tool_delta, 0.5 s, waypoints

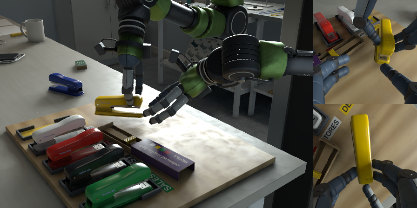R -61 333 804, -2 100 6, 14 -5 99, 20, tips 0 -19 145, 12 18 146, -12 18 147. L -8 347 761, -79 61 1, 6 6 100, 54, tips 0 36 146, 12 -35 147, -12 -35 147. Camera 1160, 0 40 92, 100 1 0

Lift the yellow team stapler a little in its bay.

R501500515499503500485t500521490i500483494m500481492 L500500500500500500501t500500500i500500500m500500500
